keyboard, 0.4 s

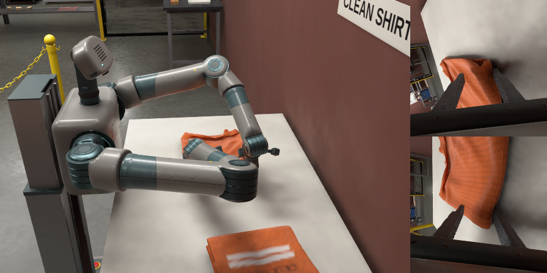R -52 889 1397, -6 67 74, 5 75 -67, 69. L 155 889 1427, -6 67 74, 5 74 -67, 68. Base. Camera 1733, 0 48 88, 100 1 0

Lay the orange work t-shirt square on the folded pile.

R> w1 L> w2
